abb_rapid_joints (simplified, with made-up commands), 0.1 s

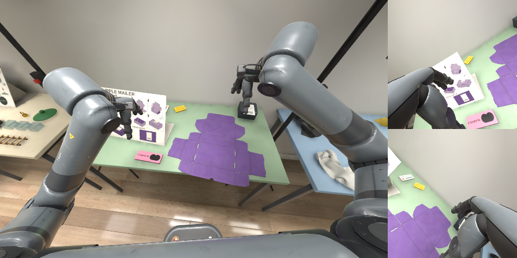R joints 40 62 -18 135 57 -101 58, 515 -196 383, 0 0 -100, 100 0 0, 96, tips 17 -13 122, 29 106 123, 6 107 125, -18 107 121. L joints 23 38 -12 144 33 -115 45, 466 197 330, 0 0 -100, -100 0 0, 96, tips 17 13 122, 29 -106 123, 6 -107 125, -18 -107 121. Torso joints 654. Base. Head -3 49. Camera 128 -4 666, 66 -3 -75, -5 -100 0
T_ROB_R: MoveAbsJ [40.1,62.3,-18.0,135.0,57.1,-101.5,58.1], v10, fine, tool0;
T_ROB_R: g_MoveTo 96.0;
T_ROB_R: Set_thumb [16.8,-12.7,121.9];
T_ROB_R: Set_index [29.1,106.0,123.5];
T_ROB_R: Set_middle [5.6,107.0,124.6];
T_ROB_R: Set_ring [-18.0,106.8,121.1];
T_ROB_L: MoveAbsJ [23.0,38.0,-12.0,143.8,32.7,-115.2,45.3], v10, fine, tool0;
T_ROB_L: g_MoveTo 96.0;
T_ROB_L: Set_thumb [16.9,12.7,121.9];
T_ROB_L: Set_index [29.1,-106.0,123.5];
T_ROB_L: Set_middle [5.6,-106.9,124.6];
T_ROB_L: Set_ring [-18.0,-107.0,121.0];
Set_torso [653.8];
Set_base [0.0,0.0,0.0];
Set_head [-3.0,48.6];

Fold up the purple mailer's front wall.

Set_base [0.0,0.0,-1.5];
